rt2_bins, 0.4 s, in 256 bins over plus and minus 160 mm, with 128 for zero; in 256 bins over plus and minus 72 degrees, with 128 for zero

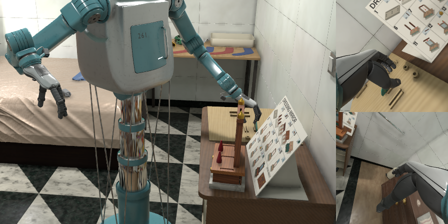R 189 -540 395, -1 1 -100, 100 -1 -1, 96, tips 15 -12 123, 21 106 124, 4 106 125. L 382 438 90, 15 5 -99, -94 -31 -16, 34, tips 15 -23 124, 24 -71 126, 6 -71 125. Base. Camera 1154 -1170 832, -58 72 -38, 78 63 1

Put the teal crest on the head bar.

0 128 128 128 128 128 128 0 128 128 128 128 128 128 128 128 128 126 181 132 126 132 152 166 128 128 128 128 128 128 128 128 128 128 128 128
